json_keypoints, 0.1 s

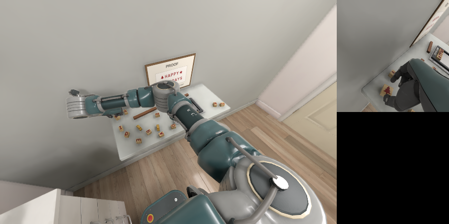R 612 27 897, 24 7 -97, 32 -95 1, 18, tips 15 24 125, 15 70 126, 6 44 74, -10 40 66, -21 39 59. Camera 122 -39 1383, 56 -32 -77, -49 -87 0
{"arm": {"points": [582.5, 18.8, 1013.0, 605.8, 44.9, 896.7, 617.7, 9.1, 897.2], "thumb": [15.4, 24.0, 124.8], "index": [14.9, 69.9, 125.9], "middle": [6.2, 43.5, 73.8], "ring": [-10.1, 39.9, 65.9], "little": [-21.4, 39.3, 59.4]}}

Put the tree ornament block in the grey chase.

{"arm": {"points": [582.3, 17.5, 1007.4, 605.8, 44.7, 891.4, 617.9, 9.2, 891.6], "thumb": [15.3, 24.1, 124.8], "index": [14.6, 69.4, 125.9], "middle": [6.0, 42.9, 73.4], "ring": [-10.2, 39.8, 65.9], "little": [-21.1, 39.3, 59.5]}}
